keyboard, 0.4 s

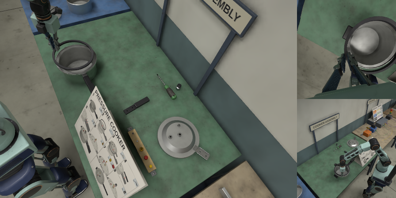R -411 740 713, -7 100 1, 96 7 -26, 9. Base. Camera 1767, 9 86 50, 99 -10 0

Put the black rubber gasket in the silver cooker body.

> d5 f20 s1 x9
